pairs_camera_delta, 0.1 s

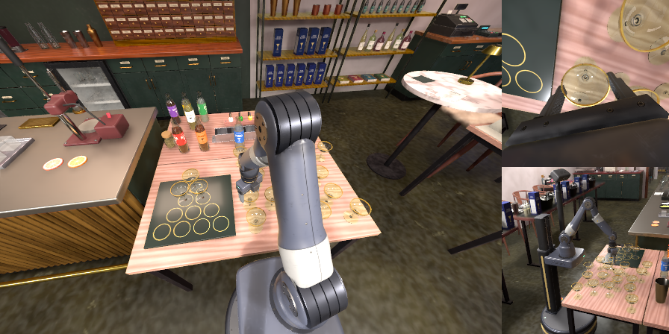R -6 127 797, 0 67 74, 75 -49 44, 80. Base. Head -7 48. Camera 777, 0 -67 -74

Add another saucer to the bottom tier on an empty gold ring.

position x=+0 y=-2 z=-2 grip=-2 | base forward=+0 left=+0 turn_left=+0.0
